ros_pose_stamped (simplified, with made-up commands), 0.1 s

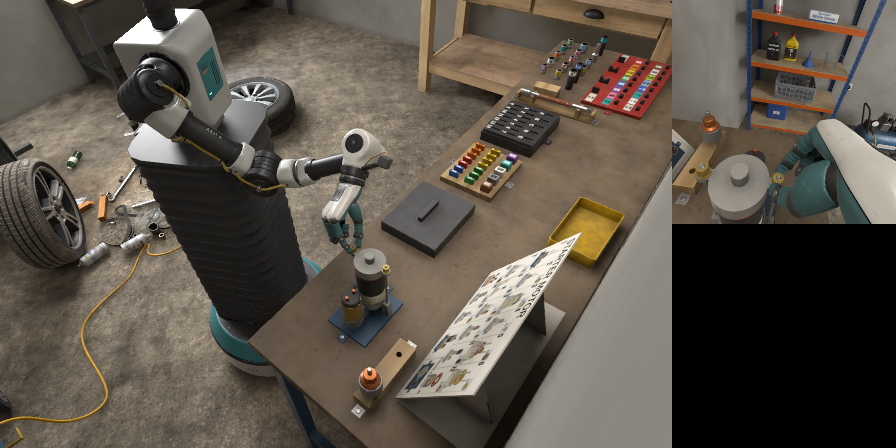R 503 -313 201, 32 -38 -87, -62 -78 12, 3, tips 15 33 125, 16 58 126, 6 44 74, -10 40 66, -21 39 59. Base. Camera 705 -924 970, -24 64 -73, 96 26 -10
pose: {position: {x: 0.5029, y: -0.3127, z: 0.2013}, orientation: {x: 0.917, y: -0.306, z: 0.218, w: 0.136}}
gripper: {position: 0.0027}
thumb: {thumb_x: 0.0149, thumb_y: 0.0330, thumb_z: 0.1246}
index: {index_x: 0.0158, index_y: 0.0576, index_z: 0.1262}
middle: {middle_x: 0.0065, middle_y: 0.0438, middle_z: 0.0743}
ring: {ring_x: -0.0100, ring_y: 0.0402, ring_z: 0.0661}
little: {little_x: -0.0212, little_y: 0.0394, little_z: 0.0595}
base: {forward: 0.0000, left: 0.0000, turn_left: 0.000}

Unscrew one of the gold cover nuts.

pose: {position: {x: 0.5034, y: -0.3125, z: 0.2012}, orientation: {x: 0.931, y: -0.273, z: 0.207, w: 0.127}}
gripper: {position: 0.0004}
thumb: {thumb_x: 0.0169, thumb_y: 0.0470, thumb_z: 0.1196}
index: {index_x: 0.0188, index_y: 0.0426, index_z: 0.1202}
middle: {middle_x: 0.0065, middle_y: 0.0437, middle_z: 0.0714}
ring: {ring_x: -0.0100, ring_y: 0.0402, ring_z: 0.0631}
little: {little_x: -0.0212, little_y: 0.0394, little_z: 0.0575}
base: {forward: 0.0001, left: 0.0001, turn_left: 0.000}
